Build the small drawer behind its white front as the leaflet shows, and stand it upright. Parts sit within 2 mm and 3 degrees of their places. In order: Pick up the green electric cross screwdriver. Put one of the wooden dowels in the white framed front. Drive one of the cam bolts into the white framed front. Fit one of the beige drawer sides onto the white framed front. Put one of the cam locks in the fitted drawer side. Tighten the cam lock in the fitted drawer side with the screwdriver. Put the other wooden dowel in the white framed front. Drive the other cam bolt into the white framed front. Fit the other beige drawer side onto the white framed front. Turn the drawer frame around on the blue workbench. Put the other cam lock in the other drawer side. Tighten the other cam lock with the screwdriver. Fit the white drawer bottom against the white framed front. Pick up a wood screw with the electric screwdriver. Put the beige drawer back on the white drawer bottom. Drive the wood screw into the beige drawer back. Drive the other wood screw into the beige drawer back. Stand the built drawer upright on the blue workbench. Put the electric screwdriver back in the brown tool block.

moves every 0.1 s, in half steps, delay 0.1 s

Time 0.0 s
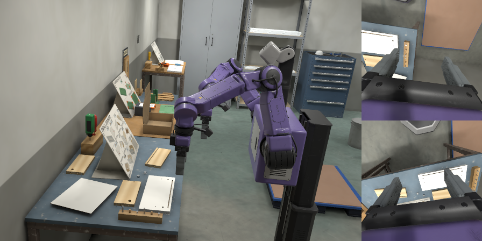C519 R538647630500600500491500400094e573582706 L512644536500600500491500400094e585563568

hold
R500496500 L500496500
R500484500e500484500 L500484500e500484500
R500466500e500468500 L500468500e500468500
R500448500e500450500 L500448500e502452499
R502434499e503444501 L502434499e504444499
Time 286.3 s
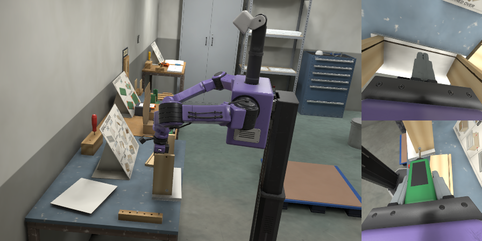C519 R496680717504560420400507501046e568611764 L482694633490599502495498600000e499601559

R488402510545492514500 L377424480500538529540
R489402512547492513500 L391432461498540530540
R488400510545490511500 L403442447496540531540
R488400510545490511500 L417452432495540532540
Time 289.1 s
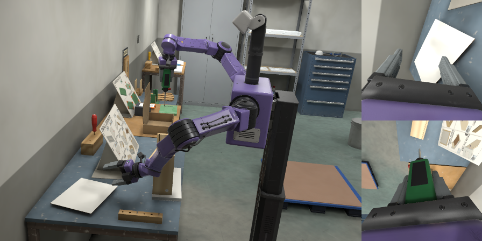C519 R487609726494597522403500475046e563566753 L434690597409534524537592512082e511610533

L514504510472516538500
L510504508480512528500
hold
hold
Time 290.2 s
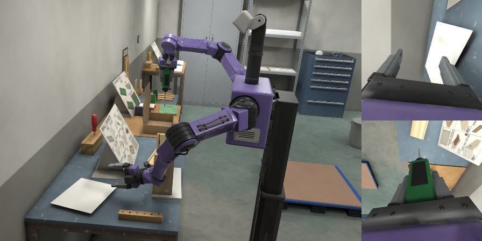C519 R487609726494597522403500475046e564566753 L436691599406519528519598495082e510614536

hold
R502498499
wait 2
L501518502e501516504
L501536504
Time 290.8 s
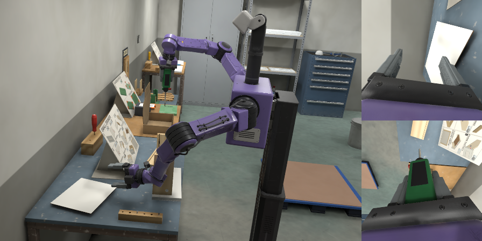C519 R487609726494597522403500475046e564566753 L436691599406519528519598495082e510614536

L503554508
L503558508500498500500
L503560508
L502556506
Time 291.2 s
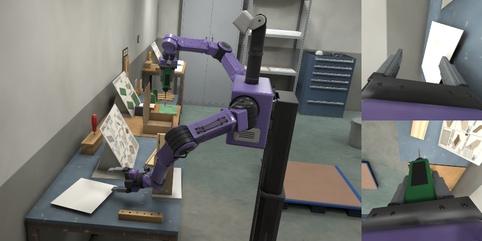C519 R487608726494597522403500475046e564566753 L436698600406519528519598495082e509619540

L502540506
L502522503
hold
hold
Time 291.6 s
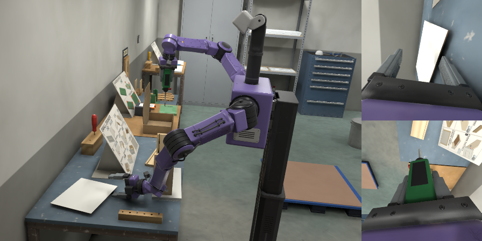C519 R487609726494597522403500475046e564566753 L436705601406519528518598495082e508624544

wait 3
L502502499
hold
hold
L496502501
L489502502
L482502502
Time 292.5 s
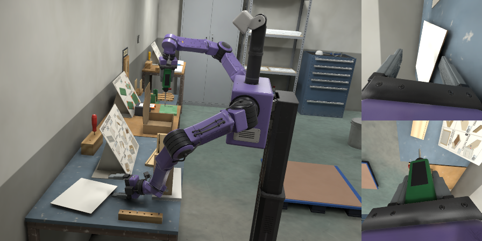C519 R487608726494597522403500475046e564566753 L436705601406519528518598495081e508624545

L476502504
L473502506
L476502506
hold
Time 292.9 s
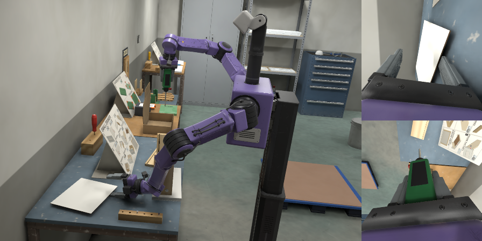C519 R487608726494597522403500475046e564566753 L433705601406520527519598495082e507624546

L488502503
L492502503498500501473
hold
hold
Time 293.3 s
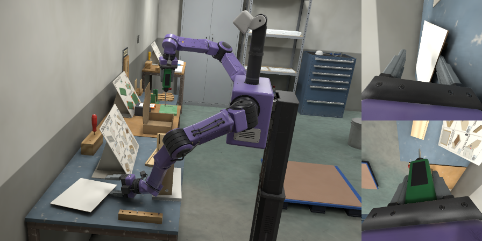C519 R487608726494597522403500475046e564566753 L432706602406520527519598494055e507625547

L500500500501500502500
hold
L503498498501500502475
L502498499
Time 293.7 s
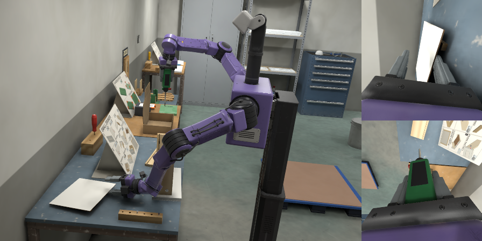C519 R487608726494597522403500475046e564566753 L431706602406519527518598494040e507625547

hold
hold
L500498500500500500470
hold
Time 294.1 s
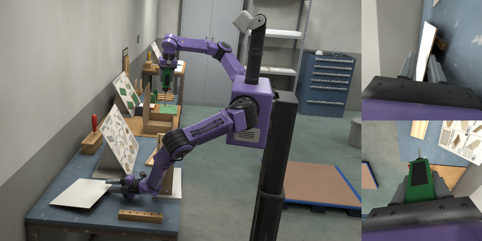C519 R487609726494597522403500475046e564566753 L431706602406519527518598494015e507625547

hold
hold
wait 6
L506470498
L509440496
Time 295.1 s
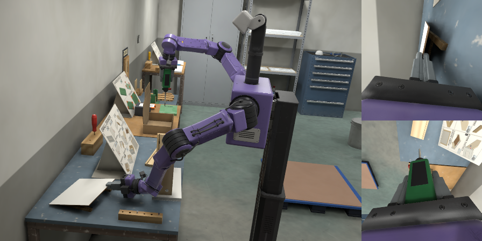C519 R487609726494597522403500475046e564566753 L431706602406519527519598494002e507625547

L512414492501498502500
L510408482504496502500e516446444
L500410457511484502500e524456441
L489414428519472504500
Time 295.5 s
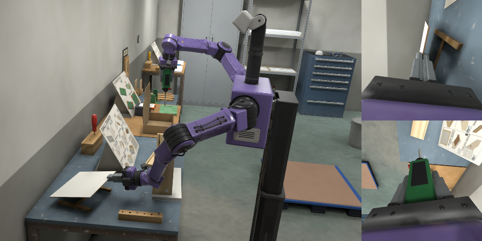C519 R487609726494597522403500475046e564566753 L433694600405519526519598495002e508617541

L479418406525462505500
L476424398528458506500
L478428397528458506500
L482430397528456506500
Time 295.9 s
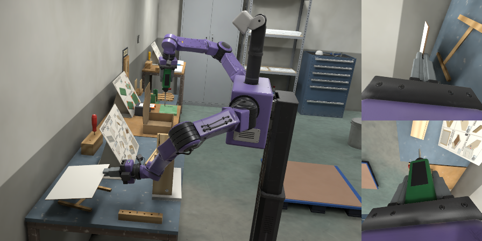C519 R487609726494597522403500475046e564567753 L430681586402516509517598512002e512612532

L489430395528456506500
L496432395527456504500
L503432395527458504500
L507432397527458504500
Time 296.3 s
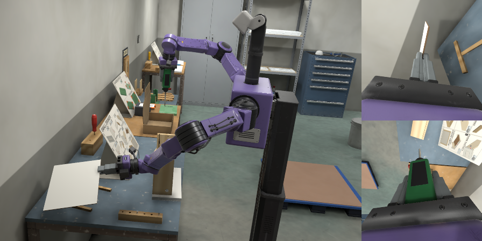C519 R487609726494597522403500475046e564567753 L428670569402514487510595531002e518608525

L512430399527458504500
L515426402527456504500
L516420408528458503500
L517416417530458502500
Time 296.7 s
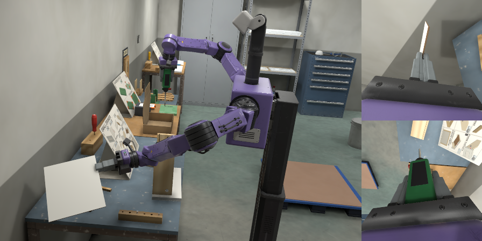C519 R487609726494597522403500475046e564567753 L430658553407517466499589546002e525604518

L512408430532460501500
L504404445533462500500
L496404464533464500500
L491408482534464501500e490478507
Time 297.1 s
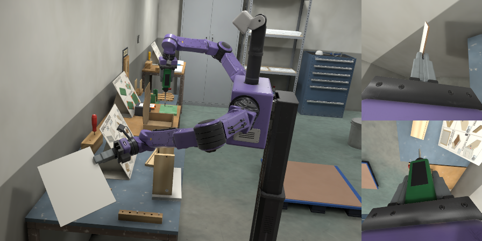C519 R487608726494597522403500475046e564567753 L432644542417525450488579560002e532601513

L490416499534464501500
L492422513534464501500
L495432522535464503500
L499436532535466503500
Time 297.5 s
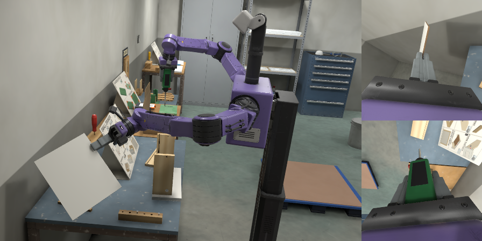C519 R487609726494597522403500475046e564566753 L430631541429537440474566571002e529597515

L505444540535464503500
L509450547535464503500
L515456555535464503500
L519464562535464503500
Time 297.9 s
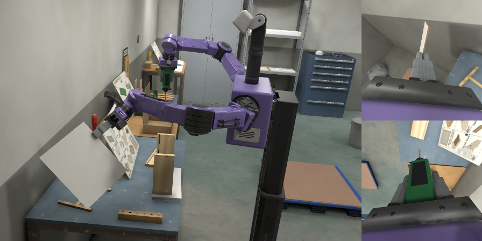C519 R487609726494597522403500475046e564566753 L431622547441549436459550576002e522591521

L524470570533464502500
L529476577533464502500
L533482583533462502500
L538488590533462502500
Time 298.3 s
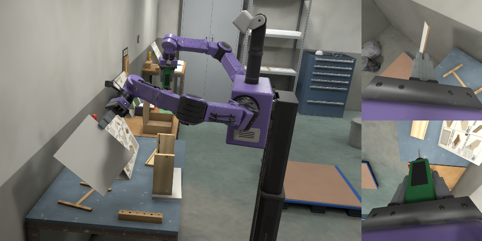C519 R487609726494597522403500475046e564566753 L434617558454561436442534574002e516585529

L543498594533462500500
L546506599533462500500
L550516601533462500500
L554524604533462500500
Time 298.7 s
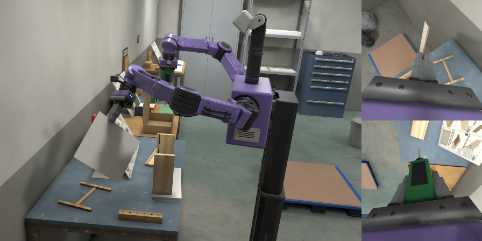C519 R487609726494597522403500475046e564566753 L441617574467573440427521565002e511581539

L558530599535464499500e479502540
L560530595538466499500e485502529
L563522588538466499500e492504517
L565512581539468501500e494508509
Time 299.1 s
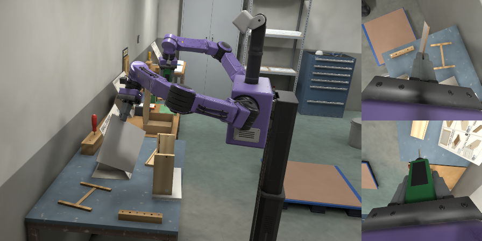C519 R487609726494597522403500475046e564566753 L450622590479584450415509552002e507582546

L567498576538466499500e498506501
L568486570538466499500e499506498
L573470567537466497500e501502497
L578458564536464496500e503494498
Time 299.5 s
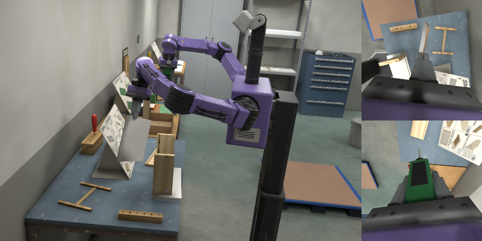C519 R487608726494597522403500475046e564566753 L461622603487593466407500536002e506583547

L582448563534464494500e505488497
L584442562533462492500e504486499
L584438562533462492500e503492501
L580442560533462492500e498504504
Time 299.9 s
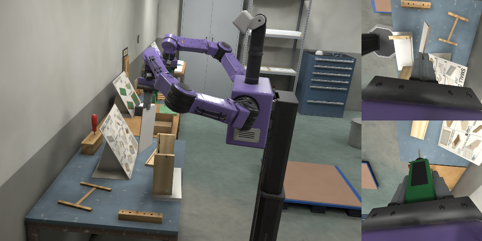C519 R487608726494597522403500475046e564566753 L474614613495598483401498516002e506581547

L562472548524470494500
L541504530517482496500
L520520513508492497500
L508516504
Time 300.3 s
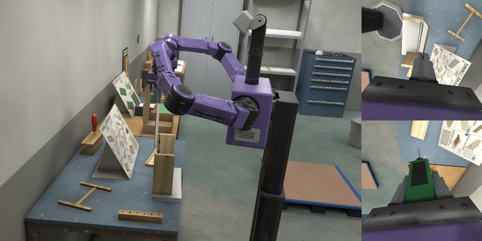C519 R487609726494597522403500475046e564567753 L483610621500600495400500500002e506583548

hold
hold
hold
L504504499
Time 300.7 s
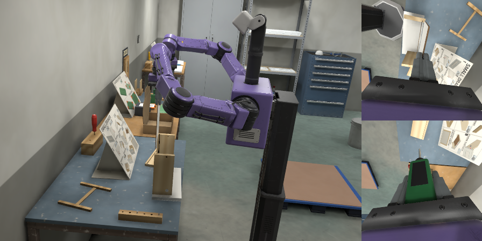C519 R487609726494597522403500475046e564567753 L484611621500600496400500499002e505585547

L509512499
L512518500
L512518500502498499500
L509512499
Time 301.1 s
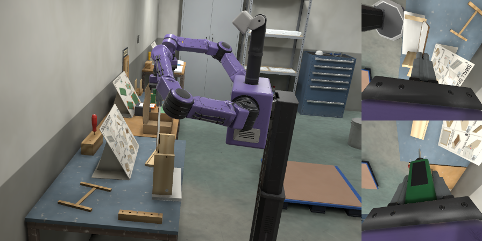C519 R487609726494597522403500475046e564567753 L485613621500600496400500499002e505587547

hold
hold
hold
L500502500
L500506500
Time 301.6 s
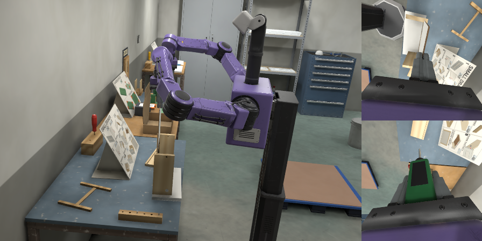C519 R487609726494597522403500475046e564567753 L486615621501600497400501498002e505588546

L502510499
L502512499
hold
hold
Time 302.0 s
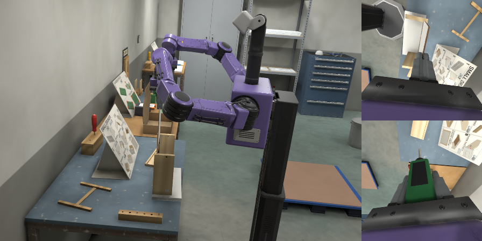C519 R487609726494597522403500475046e564567753 L486616621501600497400501498002e505589546

hold
hold
L501498502
L501498504
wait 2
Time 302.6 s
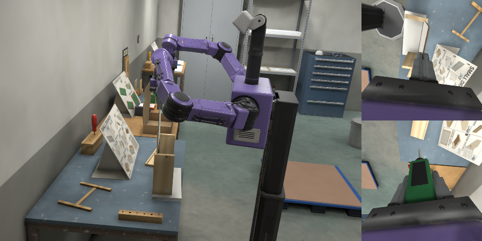C519 R487609726494597522403500475046e564567753 L486617621501600496400501498002e505589546

hold
hold
L498500501
L495500503
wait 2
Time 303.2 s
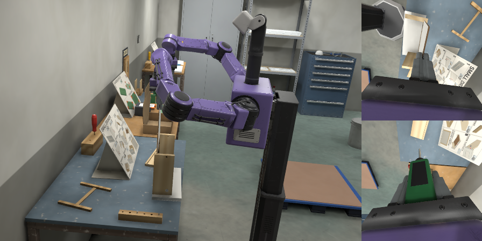C519 R487608726494597522403500475046e564567753 L485617622501600496400501498002e504589547

hold
hold
L501498504
hold
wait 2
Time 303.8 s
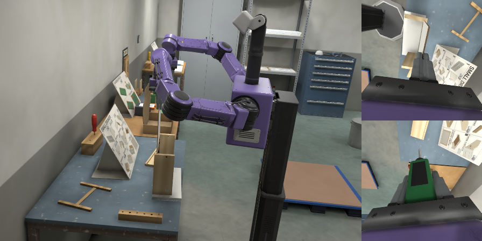C519 R487608726494597522403500475046e564567753 L485617622501600495400501498002e504589547

L501504504
L499510503
L499514503
L499514503
hold
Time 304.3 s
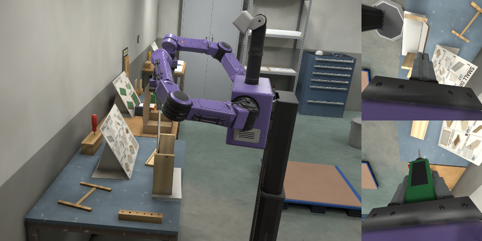C519 R487608726494597522403500475046e564567753 L485618622501600495400501498002e504589547

hold
hold
hold
L503510501506500501500
L503520498507500503500
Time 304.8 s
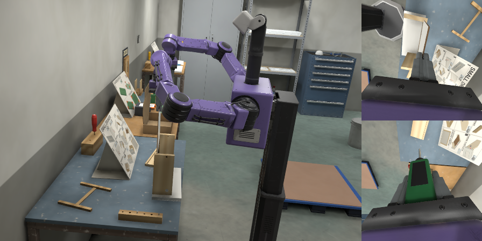C519 R487608726494597522403500475046e564567753 L485619622501600496400501498002e504590547

L504528495509500503500
L504534492509500503500
L504546495
L504562495507500503500
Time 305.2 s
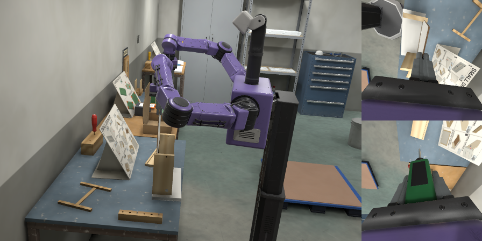C519 R487608726494597522403500475046e564567753 L485624621499600499400499499002e505594545

L502578499
L502590499
L501596502
L501600502
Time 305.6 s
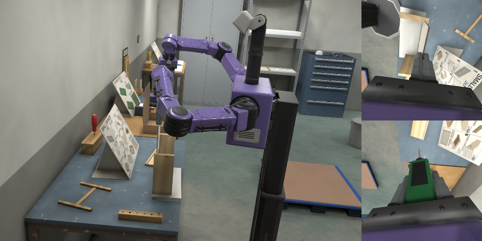C519 R487608726494597522403500475046e564567753 L486636620498600501400498499002e506601541

L501600502
L501600502
L501600502
L501596502
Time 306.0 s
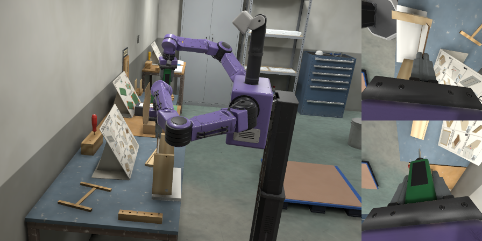C519 R487608726494597522403500475046e564567753 L486652620498600501400498499002e507610540

L501580502500500500500
L501556502
L501532502
L503518501
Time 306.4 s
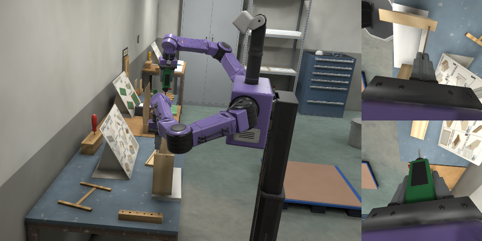C519 R487609726494597522403500475046e564567753 L486665621498600501400498499002e508617539

L503512501
L503510501
L501508502
L500508500
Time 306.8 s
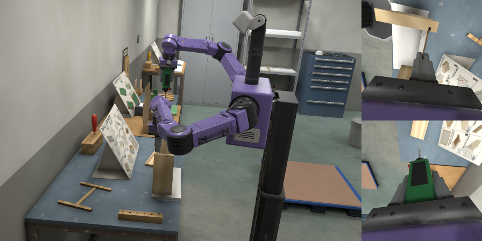C519 R487609726494597522403500475046e564567753 L486667621498600501400498499002e509618539

L501508502
L501508502
L503508501
hold
